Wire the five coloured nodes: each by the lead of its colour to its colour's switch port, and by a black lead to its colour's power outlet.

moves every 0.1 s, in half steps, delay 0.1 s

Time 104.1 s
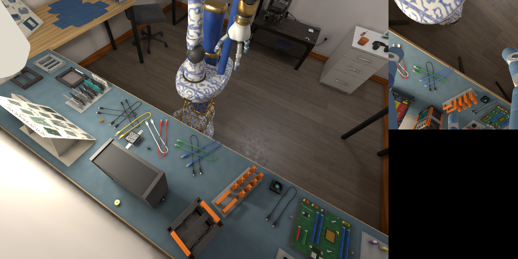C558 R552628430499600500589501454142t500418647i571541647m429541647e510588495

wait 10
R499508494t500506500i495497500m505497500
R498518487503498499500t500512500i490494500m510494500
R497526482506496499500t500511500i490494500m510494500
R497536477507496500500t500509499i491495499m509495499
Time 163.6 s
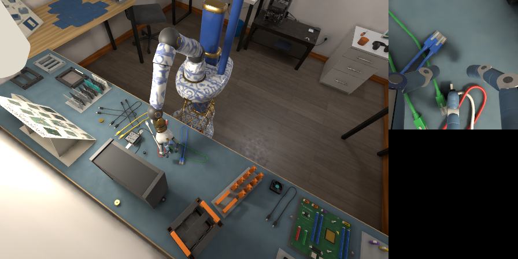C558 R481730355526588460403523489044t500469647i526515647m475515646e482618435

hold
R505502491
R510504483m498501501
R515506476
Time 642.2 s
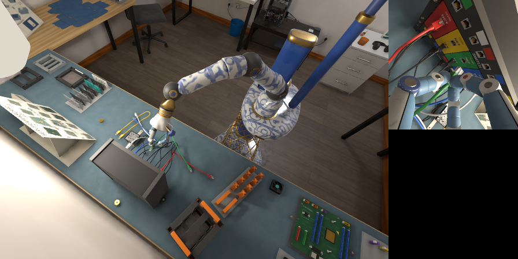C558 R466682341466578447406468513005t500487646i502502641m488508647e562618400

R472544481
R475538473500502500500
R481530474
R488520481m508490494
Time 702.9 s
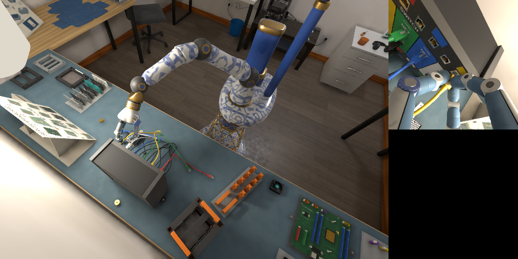C558 R432680345466564431406469517008t500485647i503503641m486508647e517627438

R511510516492506521500t500497500i504502501m497501500
R511514513493506519500t500497500
R507508507495504511500t500498500
Ri504502502
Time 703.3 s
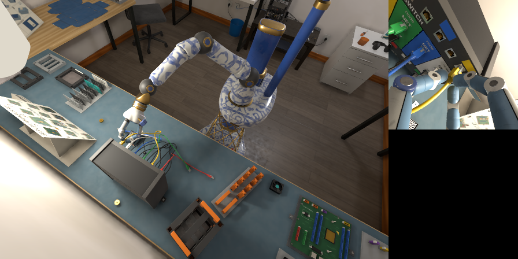C558 R434683348456555429412458522015t500481646i508505642m484509646e519625446

R500500500i504502502
Rt500501501i506503505m502499500
Rt500503501i502501504m504498500
R500500500t500504500m504498500
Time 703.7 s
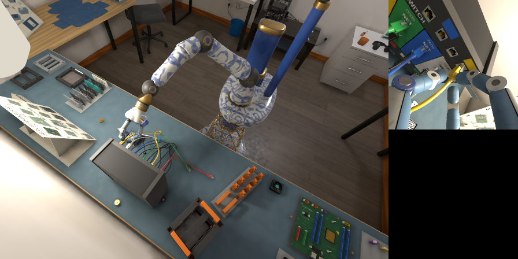C558 R434682348455554429412458523019t500482646i513508645m484509647e519625446

Rt500505500i496498500m505498500
Rt500505500i495497500m505498500
Rt500499500m505497500
Ri500499500m505497500
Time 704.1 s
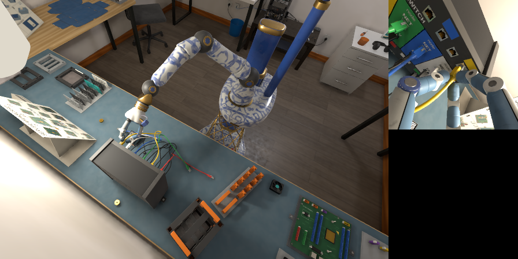C558 R434683348455554429412458523010t500486647i510506647m490506647e519625446

Rm505497499
Rt500501500i498499499m501499499
Rt500507497i490495495m507496495
hold
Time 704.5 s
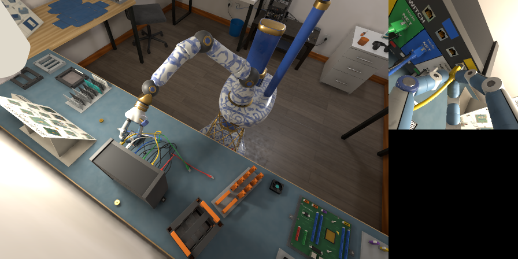C558 R434682348455554429412458523007t500485647i510505647m493504646e519625446

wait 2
R500496500
R499492497
R498492496
R495496492
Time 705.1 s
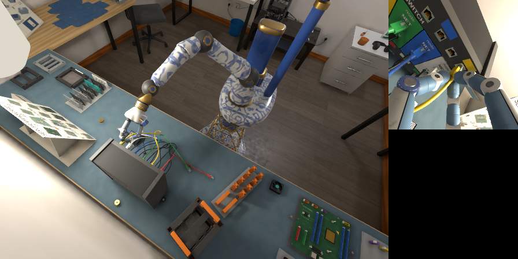C558 R434682348455554429412458523005t500485646i508504646m493504646e519624445

R495500490t500507497i491495495m509496495
R493502489
R492502486t500505498i495497497m507498497
R493502484
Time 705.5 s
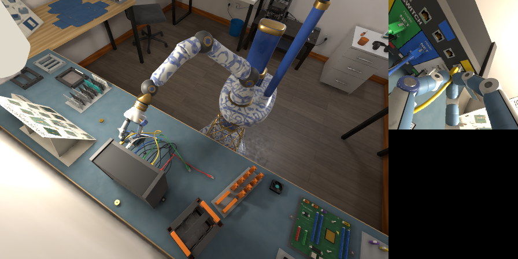C558 R433681348455555429412458523005t500485646i506503645m492502646e519625444

R492502483m508498497
R490502482
hold
R493504484
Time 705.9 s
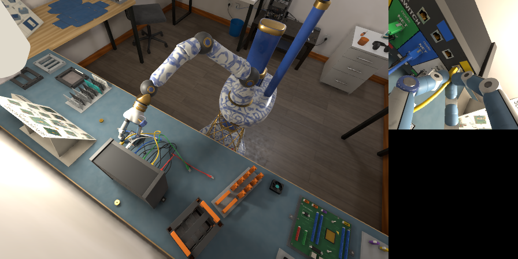C558 R433681347456555429412458522005t500485646i506502645m491501646e518626443

hold
hold
R499500494
R504498500
R506498506
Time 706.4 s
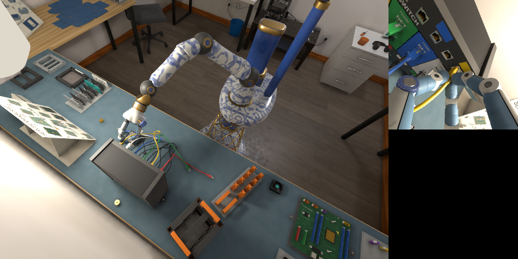C558 R433682347456555429412458523005t500485646i506503645m491502646e519625444

R507498507
R506498506t500505498
hold
hold
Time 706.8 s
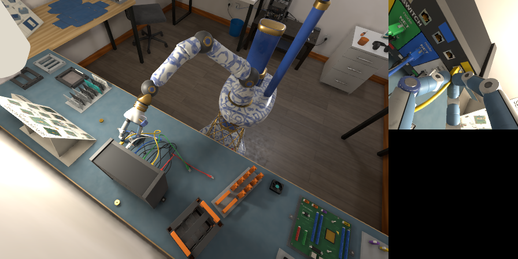C558 R434681347455554429412458523003t500487646i506503645m492505647e519624445

hold
Ri495497498
Rt500505498i494497497m509494495
R498500499i495497497m508495495
R494500494
R492500490i495498498
R493500489
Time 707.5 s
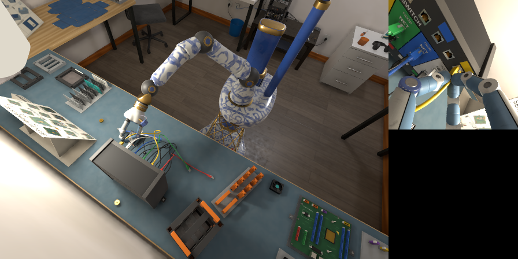C558 R433681347455554429412458523003t500487646i505502644m492504647e519625444

R494502487
R493502484
R492504483
R493504481
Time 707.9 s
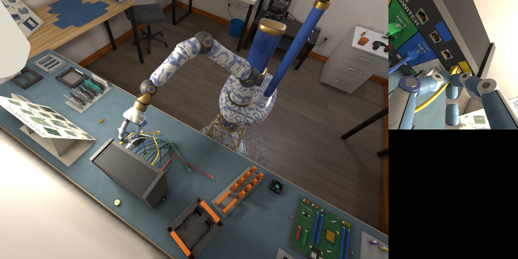C558 R433681347455555429412458523002t500486646i503501644m490502646e518625443

hold
hold
hold
R498504492
R503502499
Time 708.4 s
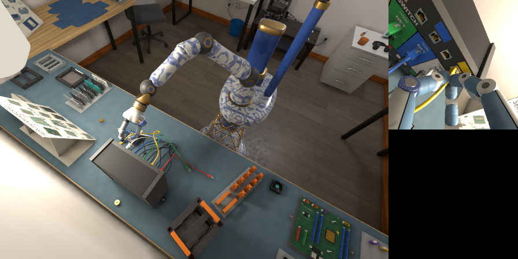C558 R433681347455555429412458523002t500486646i503501644m490502646e519625443

R507500504
R507500507
Rm510495495
Rt500506497i495496496m511494494
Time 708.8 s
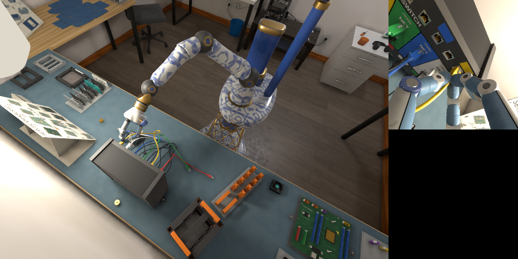C558 R434681347455554429412458523002t500488646i504503645m492505647e519624445

Rt500507497i494496496m511493494
Ri493495495m513492493
Rt500507496i492495495m513492492
R501498506t500504497i497499497m507495494
R504496509t500497500i506504501m497501498
R508490517t500492501i513508502m491505500
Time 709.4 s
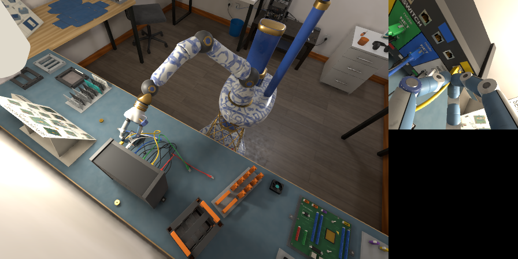C558 R434681348455554429412458523003t500488646i505502644m492505646e519624446

R513482524t500491501i513508502m490505500
R525472536500498500500m492504501
R537460551500496500500t500498500
R554454568500490500500
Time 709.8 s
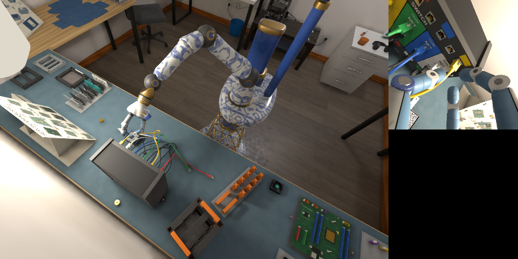C558 R439675356456554428412457522025t500479647i517510646m483510646e524618453

R572456574503484499500
R586462574504474498500
R596470568507466497500
R602482563508460495500
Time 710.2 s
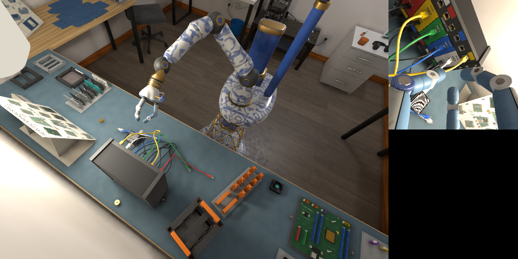C558 R457668370468557424410458506026t500479647i518510646m482510647e535613471

R606492553509454496500e532510571
R606510534511448497500e510522556
R602530513511442497500e490530531
R588554483513440498500e461536499
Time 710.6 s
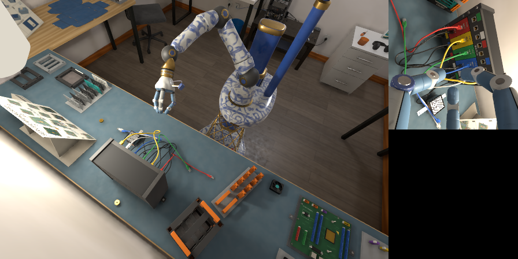C558 R480670378496563423413460472026t500479647i518510646m482510647e539616483

R573572458512440500500
R555584437511446502500
R542590427511452502500
R532592421511458502500
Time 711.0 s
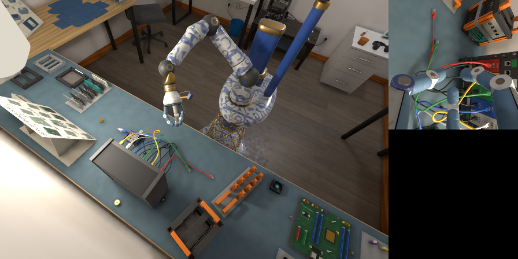C558 R493687367525569432431463438026t500479647i518510646m482510647e525625473

R526596420508462502500
R522598422507466504500
R521594428507472504500
R518588436504478505500e464562424
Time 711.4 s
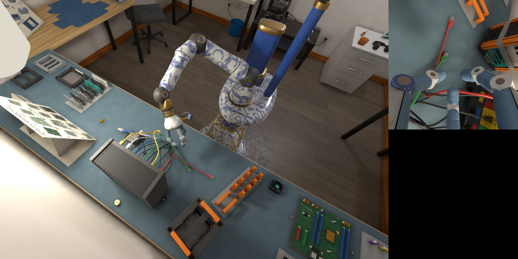C558 R498707351540573444450466420026t500479647i518510646m482510647e512639454

R515578448502484504500
R512566461501490503500
R512554470501496503500
R510540480502498501500
